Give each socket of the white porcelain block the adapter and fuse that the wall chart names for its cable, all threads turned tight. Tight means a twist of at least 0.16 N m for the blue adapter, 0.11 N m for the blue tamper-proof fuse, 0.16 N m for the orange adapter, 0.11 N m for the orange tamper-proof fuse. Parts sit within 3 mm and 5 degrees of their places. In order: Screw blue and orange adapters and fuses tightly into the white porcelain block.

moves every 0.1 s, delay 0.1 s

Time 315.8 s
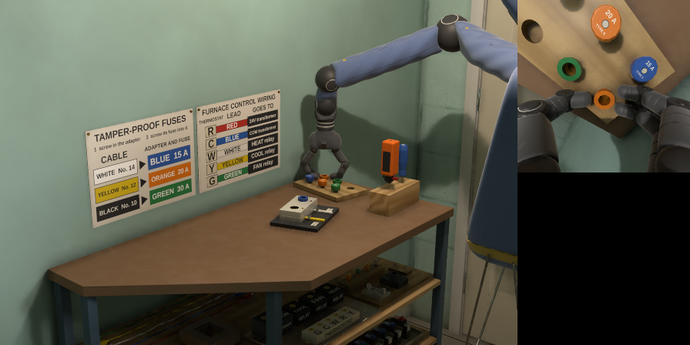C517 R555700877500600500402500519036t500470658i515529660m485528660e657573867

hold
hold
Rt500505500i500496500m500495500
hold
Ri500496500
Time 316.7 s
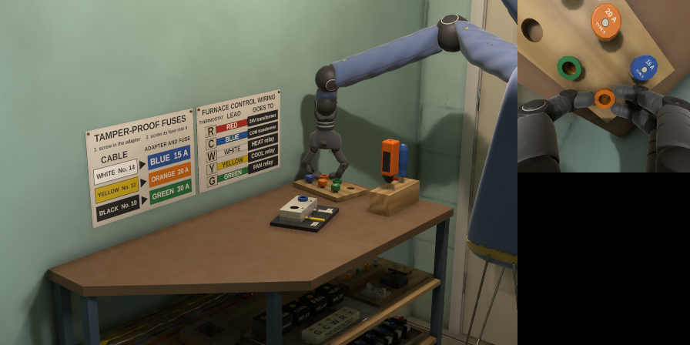C517 R555700878500600500402500519026t500473659i515522660m485520660e657573867

Ri500496500m500501500
Ri500496500
Ri500499501
Rt500504499i500500499m500498499
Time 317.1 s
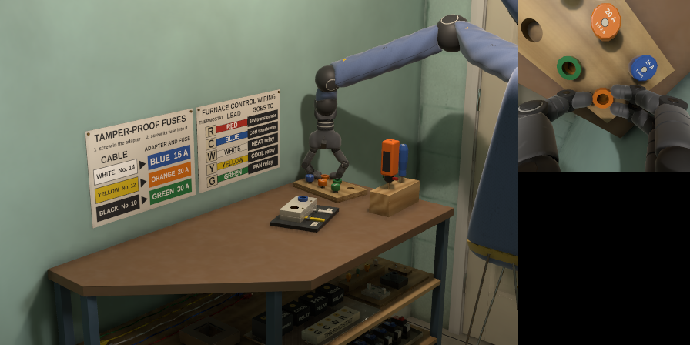C517 R554700878500600500402500519026t500472659i515519660m485521660e657573867

Ri500500499m500497499
Rt500504499
R500498498500499501500i500498500
R500494498
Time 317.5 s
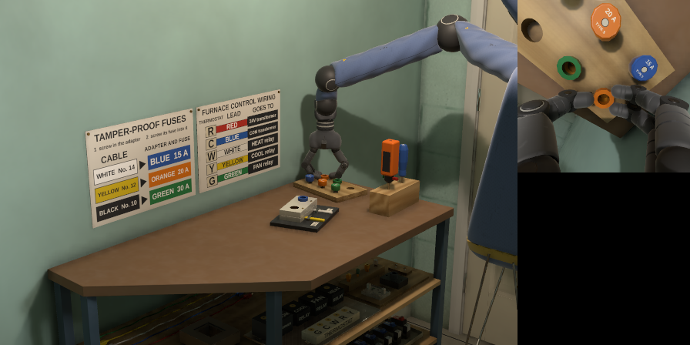C517 R554700877500600500402500518023t500474658i515520660m485519659e657573867

R500490499500500500500t500503499i500497499m500498499
R500483498t500504499i500496498m500497499
R500475497
R499470492500494500500e498482494
